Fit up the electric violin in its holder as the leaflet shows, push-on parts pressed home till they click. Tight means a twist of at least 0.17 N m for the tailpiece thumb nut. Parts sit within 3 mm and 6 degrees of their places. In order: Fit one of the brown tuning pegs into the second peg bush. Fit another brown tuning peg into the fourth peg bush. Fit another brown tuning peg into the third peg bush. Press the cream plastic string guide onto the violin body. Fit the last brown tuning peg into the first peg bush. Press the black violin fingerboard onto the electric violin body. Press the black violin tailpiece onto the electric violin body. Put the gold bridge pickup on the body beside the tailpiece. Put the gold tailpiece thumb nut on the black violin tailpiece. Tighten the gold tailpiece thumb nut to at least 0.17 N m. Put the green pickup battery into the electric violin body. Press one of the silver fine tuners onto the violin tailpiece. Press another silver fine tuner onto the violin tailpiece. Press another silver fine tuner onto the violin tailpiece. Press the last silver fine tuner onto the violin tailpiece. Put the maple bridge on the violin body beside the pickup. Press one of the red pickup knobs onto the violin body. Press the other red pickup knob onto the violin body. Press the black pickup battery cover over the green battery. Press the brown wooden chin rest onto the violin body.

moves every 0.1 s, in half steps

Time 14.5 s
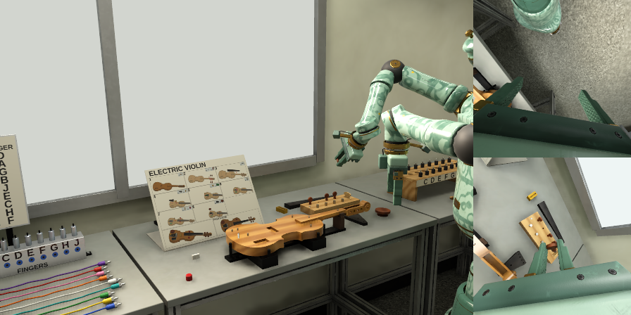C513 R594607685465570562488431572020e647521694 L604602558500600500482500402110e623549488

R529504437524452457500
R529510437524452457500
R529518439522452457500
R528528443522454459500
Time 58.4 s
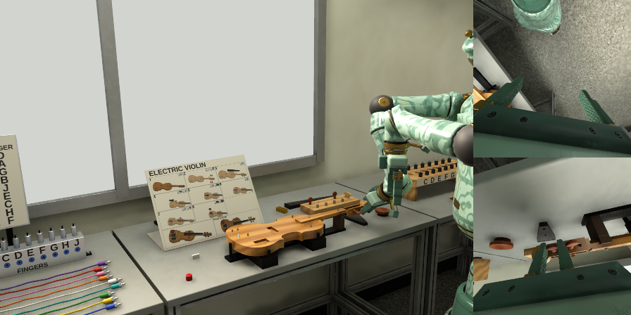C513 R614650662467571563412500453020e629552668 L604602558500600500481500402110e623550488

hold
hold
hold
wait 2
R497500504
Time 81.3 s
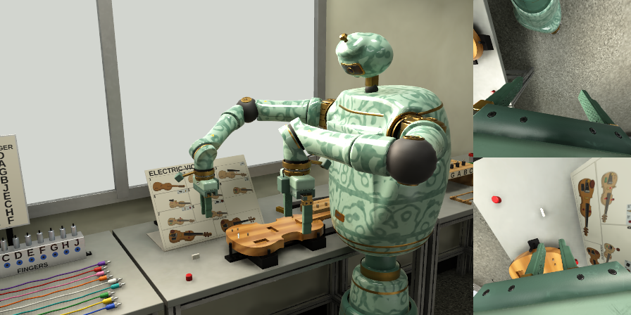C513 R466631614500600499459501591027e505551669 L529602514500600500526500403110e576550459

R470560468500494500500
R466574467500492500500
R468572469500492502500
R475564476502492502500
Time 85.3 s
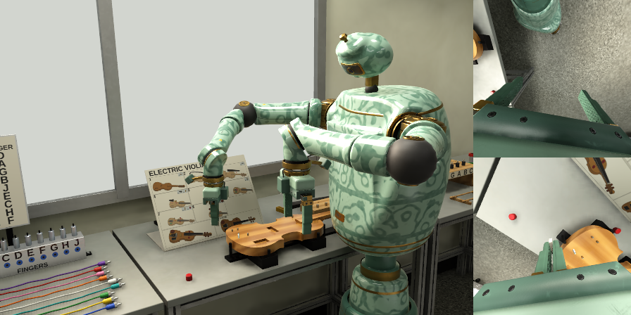C513 R474631595499600500518500598005e502553657 L529602514500600500526500403110e576550459

hold
hold
hold
B497501495
B491502485
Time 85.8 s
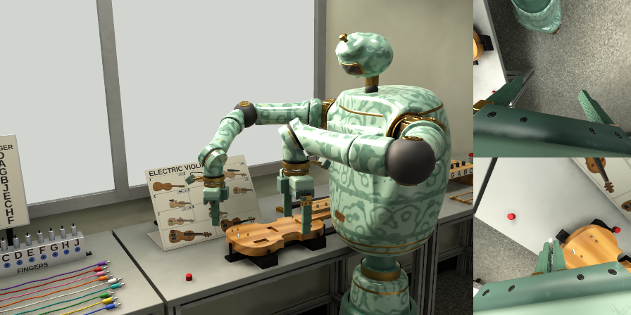C513 R475631596500600500519500598005e503553658 L529602515500600500524500403110e576550459

B485504474
B479506464
B473508454
B467510446
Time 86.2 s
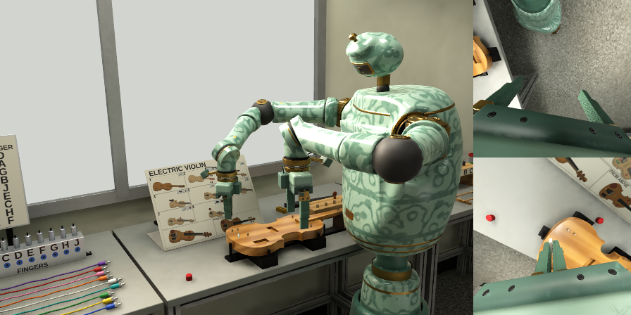C513 R487631611500600500530500595005e519553668 L531602525500600500513500401110e572550463

B463512438
B460513431
B457514426
B454514422
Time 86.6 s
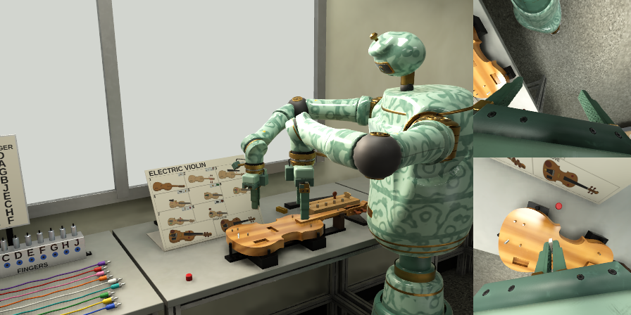C513 R512631634500600500549500587005e554553682 L537602540500600500492500400110e565550471

B452515420
B452516419
B454515420
B455515422
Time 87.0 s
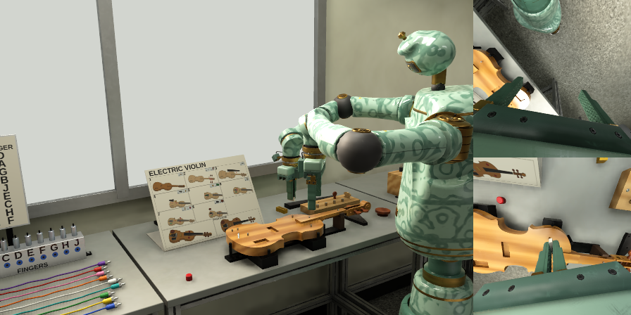C513 R547631653499600500569500573005e599553690 L549602556500600500468500405110e558549483

B457514427
B460512432
B463511438
B468510447
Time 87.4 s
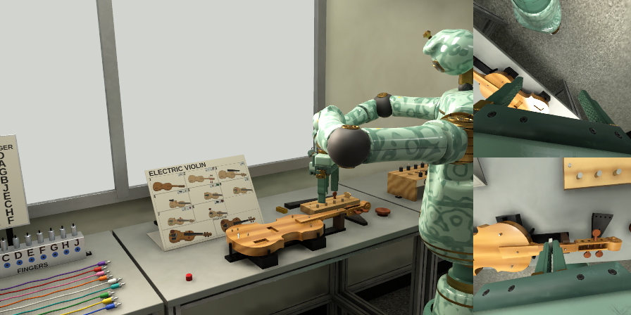C513 R578631663499600500582501558005e637553689 L560602567500600500450500413110e555549493

B473508455
B479506465
B485504475
B492502486
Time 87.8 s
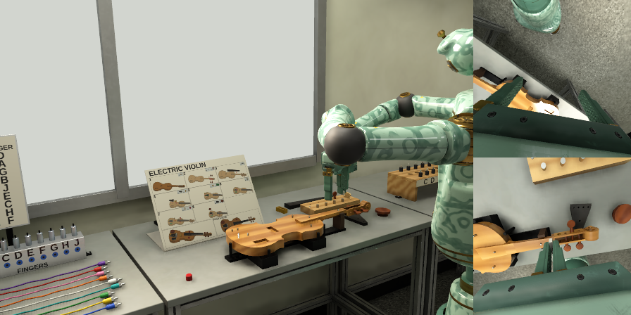C513 R592631665499600500586500550005e657553684 L566602571500600500443500418110e554550499

hold
hold
hold
hold
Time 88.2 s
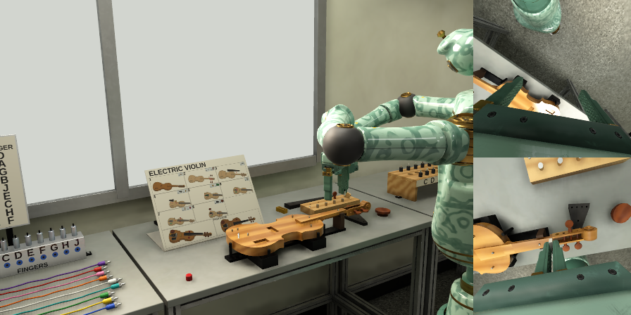C513 R593631665500600500587500550005e659553684 L567602571500600500442500418110e554550500

R502498498
hold
hold
L495512523500500500460
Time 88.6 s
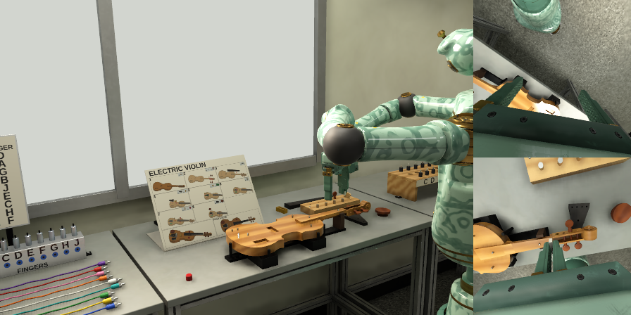C513 R593631665500600500587500550005e659553684 L566602572500600500442500418110e554550500

L489524549500498500460
L483538576500498500460
L479548594500498500460
L478552604500498500460
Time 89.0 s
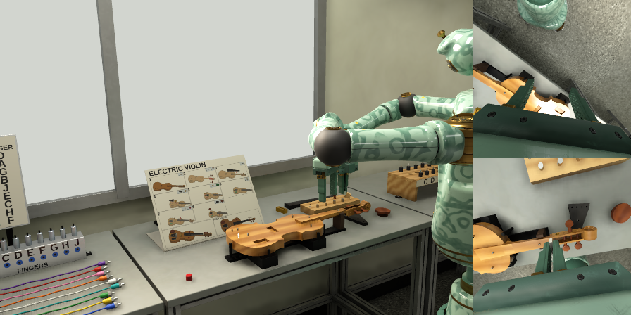C513 R593631665500600500587500550005e659553684 L562611589501600499443500418070e552554514

L477554608502498502460
L477556608502496502460
L477556608
L477556610504496501460
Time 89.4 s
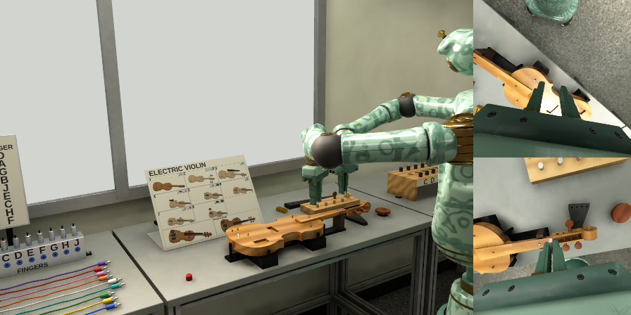C513 R593631665500600500587500550005e659553684 L557623612501600499445499416030e554561537

R500498498 L477556610504496501470
R503496490 L478554604
R506498483500502500500 L479552592502498502500
R507522479 L486552569
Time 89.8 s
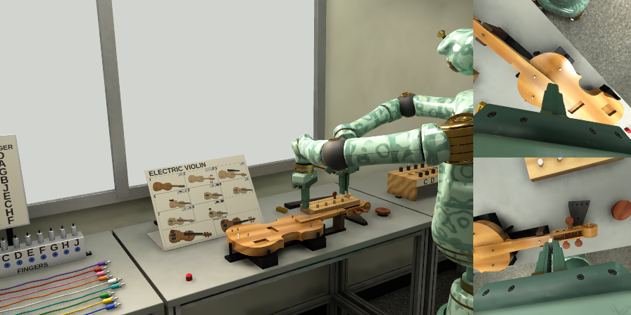C513 R594631663499600500587500549005e659553684 L552635632502600499447500415000e565569560

R505548477500502500500 L491550547
R504548484500502500500 L494544525
R503534494 L497532510
R500518498 L500516500
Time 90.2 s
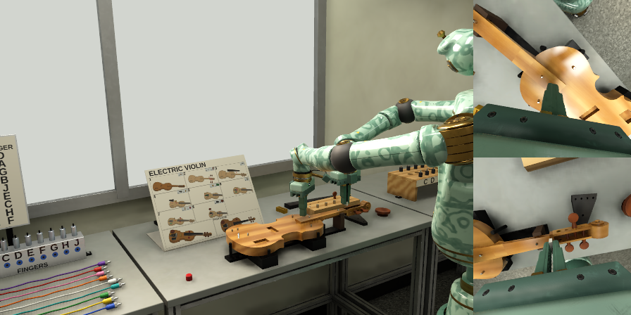C513 R594641660500600500588500548005e657558683 L551643637501600499447500415000e573574569

R500508500500500500500 L500504500502498502500
hold
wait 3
R500498498
hold
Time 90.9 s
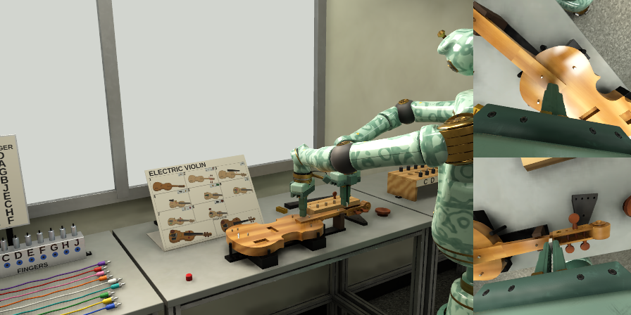C513 R594641660500600500588500548005e657559682 L551644637500600500448500415000e573575569

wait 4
R502498498 L502498498
hold
hold
hold
L502500500
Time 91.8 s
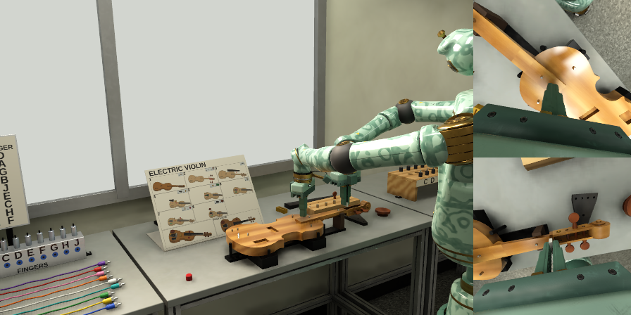C513 R594641660500600500588500548005e657559683 L551644637500600500448500415000e573575569

L502504500
L502508498
L500508498
L500508500
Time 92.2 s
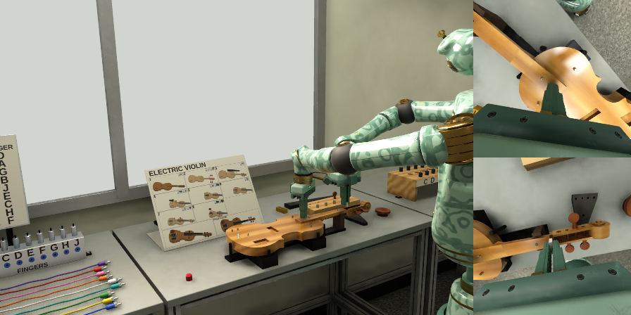C513 R594641660500600500588500548005e657559683 L551645637500600500448500415000e573575569

L500508500
L500508498
L500506498
L502506500
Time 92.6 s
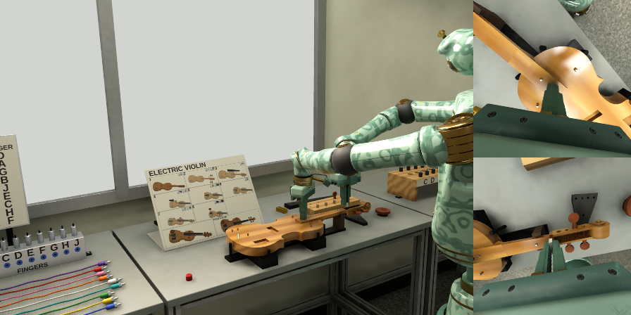C513 R594641660500600500588500548005e657559683 L551646637500600500448500415000e574576570

L502508500
hold
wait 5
R500500502 L500506498
R500504502
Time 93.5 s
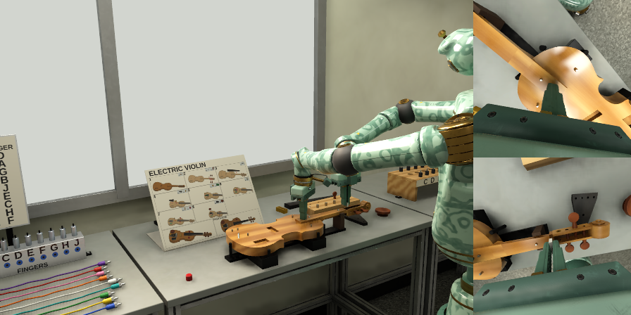C513 R594641660500600500588500548005e657559683 L551646637500600500448500415000e574576570

R500506502
R500504502502500502500
R500504502 L502506500
R500508500
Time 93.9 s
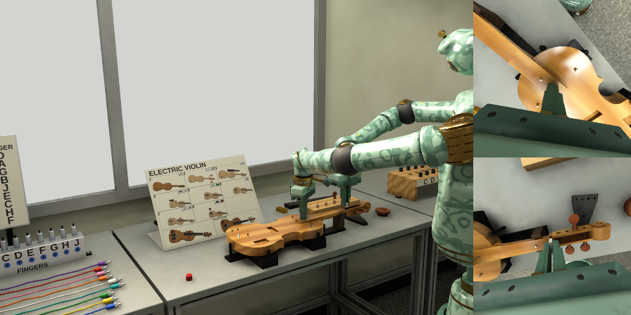C513 R594642660499600501588500548005e657559683 L551646637500600500448500415000e574576570

R500510500
R500510500
R500510500
R500512500
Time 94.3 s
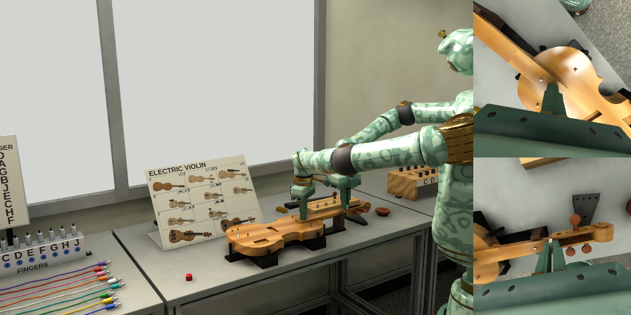C513 R594644660499600501588500548005e657561682 L551646637500600500448500415000e574576570

R500516500
R500520500 L502508500
R500526500
hold
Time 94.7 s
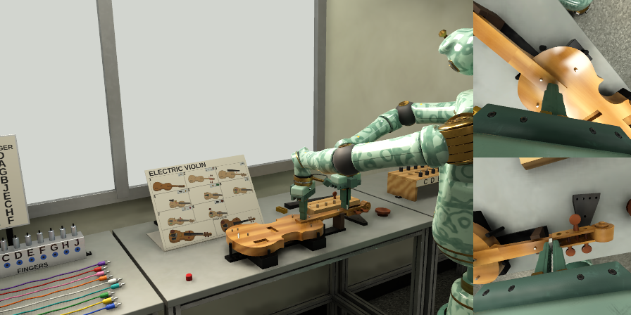C513 R594644660499600500588500548005e657561682 L551646637499600500448500415000e575576570

R498500502500500500500 L502510500
hold
hold
R500502500
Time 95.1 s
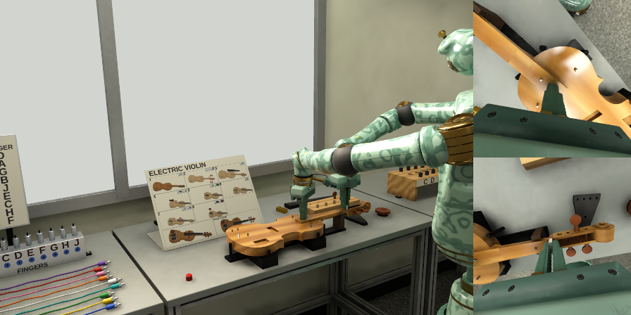C513 R594644661499600500588500548005e657561682 L551646637500600500448500415000e574576570

hold
hold
R502498500
R502494498
L500508498
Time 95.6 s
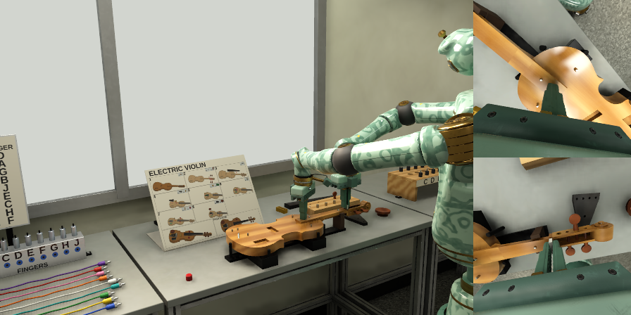C513 R594643660499600500588500548005e657560682 L551646637500600500448500415000e574576570

R500496500
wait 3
L502506500
hold
L502508500
hold
hold
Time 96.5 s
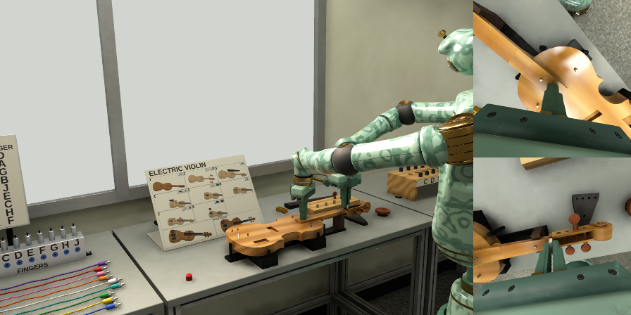C513 R594643660499600500588500548005e657560683 L551646637500600500448500415000e574576570

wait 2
R500502502
hold
R498502502
hold
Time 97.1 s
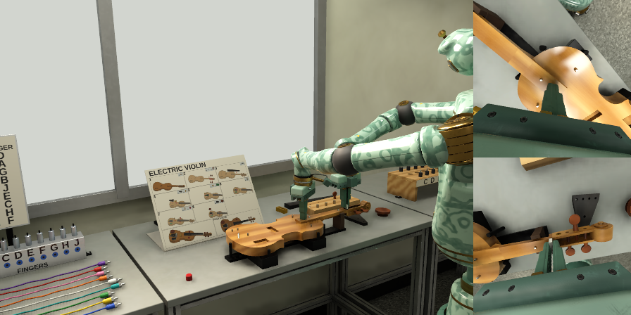C513 R594644661499600500588500548005e657560682 L551646637500600500448500415000e574576570

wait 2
R500498500500498500500
R500496500502498502500
R500502500
R500508500 L502506500
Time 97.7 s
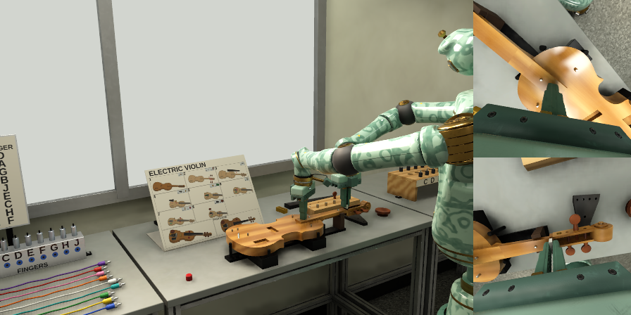C513 R594643660498600501587501549005e657560683 L551646637500600500448500415000e574576570

R500512502
R500512502
R500512500
R500514500
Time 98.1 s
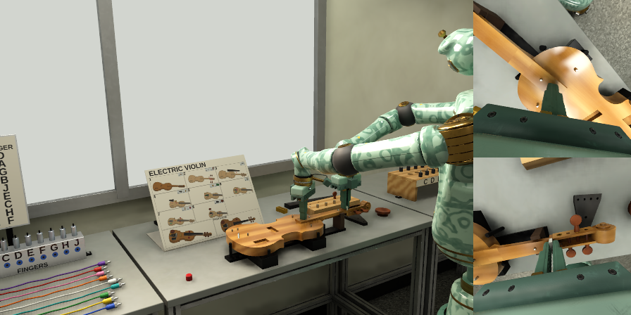C513 R594645660498600501587501549005e657561682 L551646637500600500448500415000e575576570

R500518500 L502508500
R500520500
R500520502
R500518502
R500512502 L502510500
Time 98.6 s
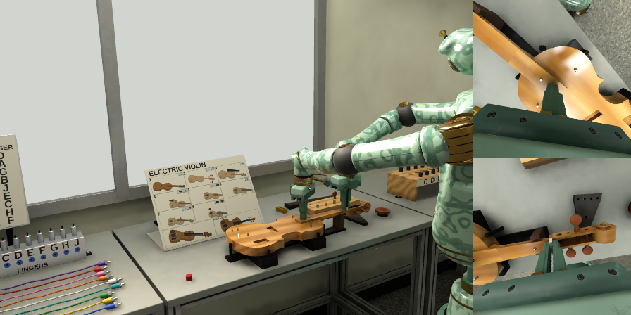C513 R594645660498600501587501549005e657561682 L551646637500600500448500415000e575576570

R500508502
R498504502
L500508498
hold
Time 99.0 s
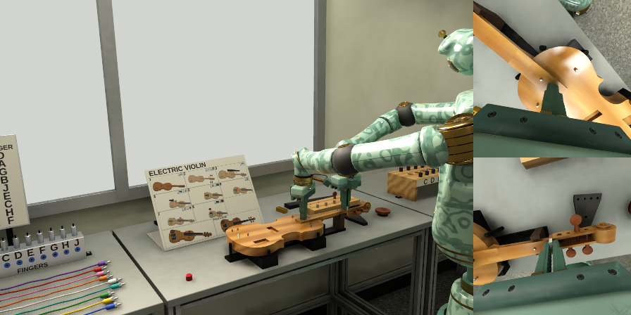C513 R594645660499600501587501549005e657561682 L551646637500600500448500415000e574576570

hold
R500498500500500500500
R502492500
hold
L500506498
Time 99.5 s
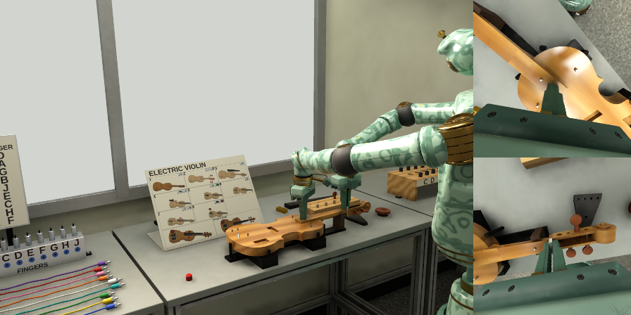C513 R594645660498600501587501549005e657561683 L551646637500600500448500415000e574576570

R502492500498500498500
hold
hold
hold
R502496498 L502502498
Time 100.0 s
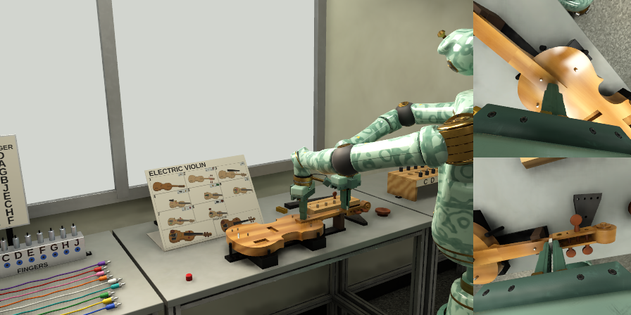C513 R594645660499600500587501549005e657561683 L551646637500600500448500415000e574576570

R502500498 L503500496
R502500500 L503498496
R502500500500500500510 L502498498500500500513
hold
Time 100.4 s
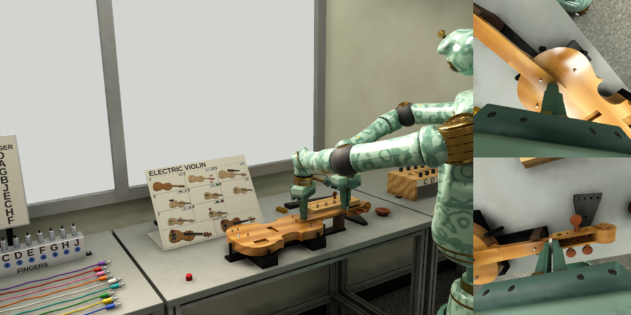C513 R594645660499600500587501549015e657561683 L552646636500600500448500415003e574576569

hold
hold
R500496498 L500494498
R500478498 L499474494
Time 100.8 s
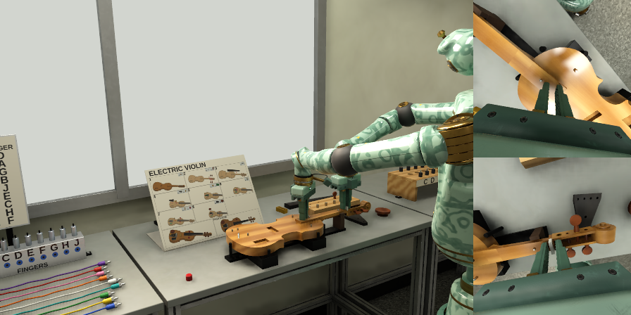C513 R594645661499600500587501549015e657561683 L552646636500600500448500415013e574576569

R501462504 L498450486
R504462529506500503500 L498436459
R506470559511500506500 L498432429
R508484588523500511500 L495432406
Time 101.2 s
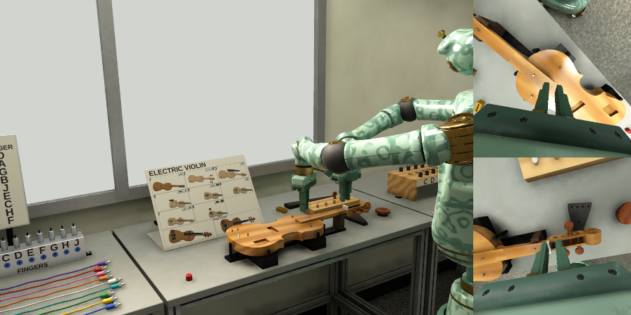C513 R595638667497600504587501549015e661556685 L551634628499600500448500415013e563571557

R509498608532500517519 L494434398
R509504622539500522500 L496434396
R511504627543500524500 L496436396
R511504625545500524500 L494436396
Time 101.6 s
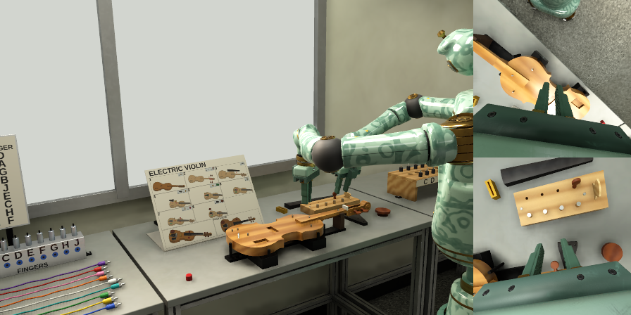C513 R597638692483594530587500549034e670555689 L550620607499600501448500415013e554562534

R509504624545500524500 L494436396
R508504616539500522500e531514510 L494436396
R510504604534500519500e523516507 L494436396
R509508584526500516500 L496436398
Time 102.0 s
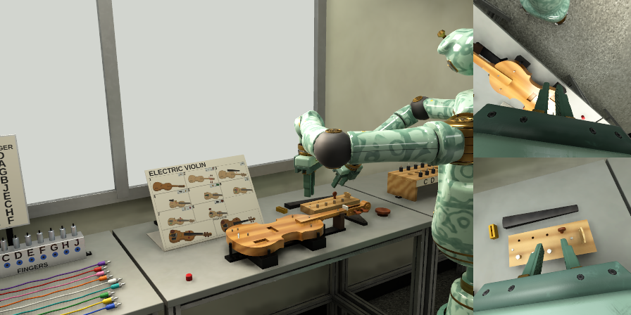C513 R599639717470578555588500548034e676558692 L548606585499600501448501415013e552554512

R507516564519500511500 L495438402
R503520537511500506500 L496446415
R500520512 L496454427
R500514500 L496464441
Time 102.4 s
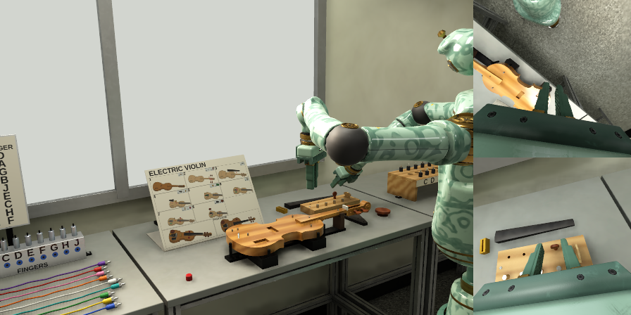C513 R600643726467572561588500548034e678562692 L548595567500600501448501415013e556548495

R500508500 L498472455
L499484476
hold
hold
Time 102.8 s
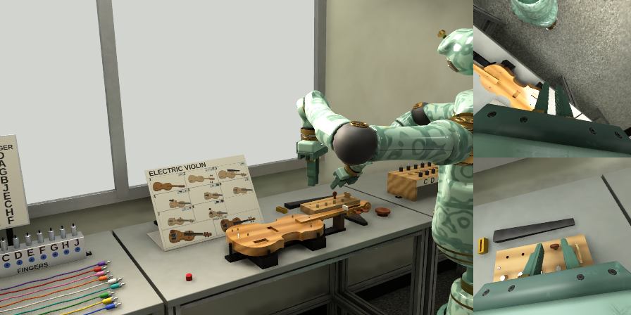C513 R599644726466571561588500548034e677563692 L547591561500600500448500415013e558547490

hold
hold
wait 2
R502498498
hold
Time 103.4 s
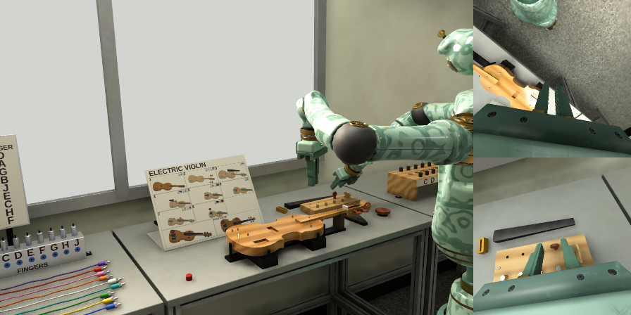C513 R600644726466571561588500548034e677563692 L547591561500600500448500415013e558547490

hold
hold
R499514504502500502500
R499528508501500504500
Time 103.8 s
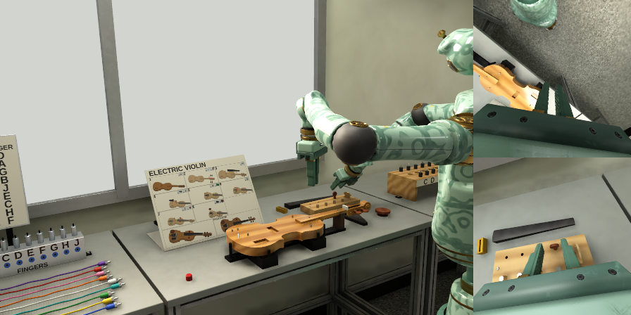C513 R600646726466571562588500548034e677564692 L547591561500600500448500415013e558547490

R499536510e487522492
R497534510500502502500e481516491
R497528508e485516492
R499520504e491514495
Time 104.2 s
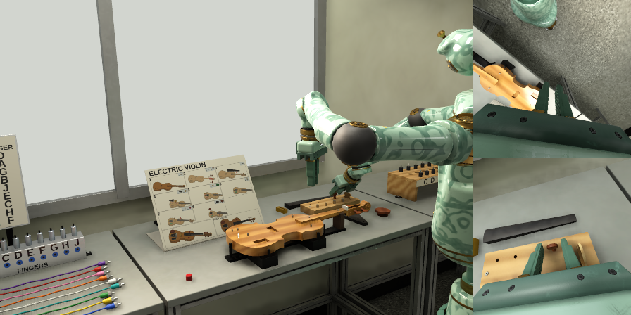C513 R599653728466570562588502547034e674568690 L547591561500600500448500415013e558547490

R500510502
hold
R500498500
R500498500500500500466
hold
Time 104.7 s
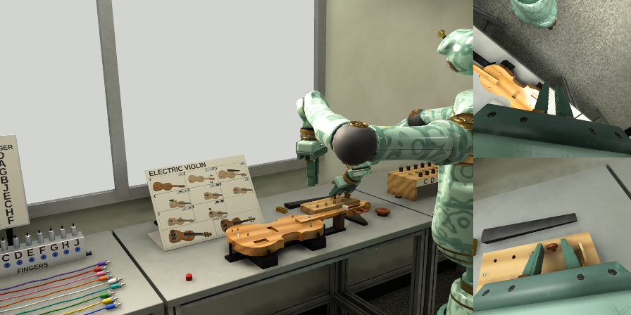C513 R599654728465570562588502547034e674569689 L547591561500600500448500415013e558547490

hold
hold
hold
hold
R502484500
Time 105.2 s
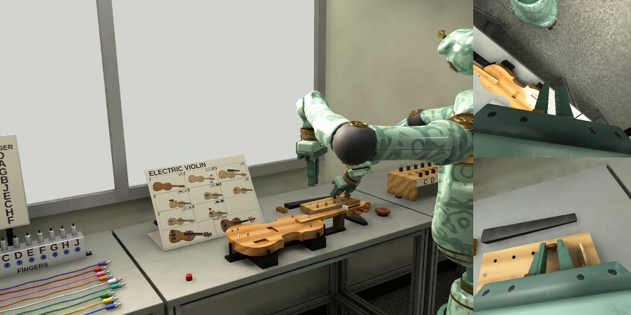C513 R599653728465570562588501547020e673569689 L547591561500600500448500415013e558547490

R502470500
R500454500
R502444498
R507440495498500500500
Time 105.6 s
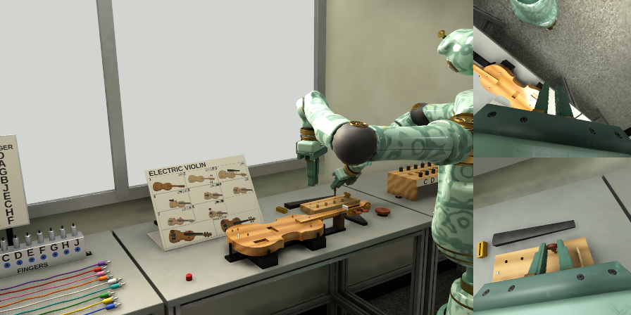C513 R599643728465570562588502547020e676564691 L547591561500600500448500415013e558547490

R516444488492504499500e523454511
R539458467473512494500
R562472446451522489500
R569482437439528486500
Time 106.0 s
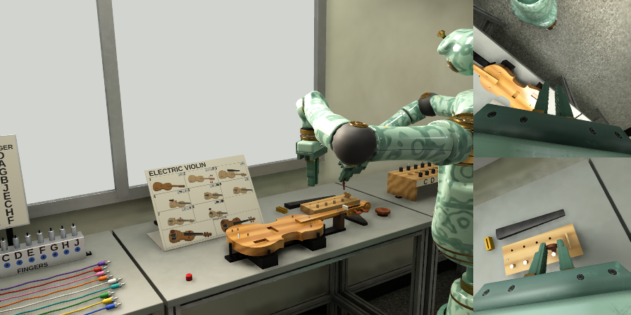C513 R608635720475585546593508536020e684554694 L547591561500600500448500415013e558547490

R569486437438530481500
R567488437440530480500
R565488436444530478500
R558488443454524480500
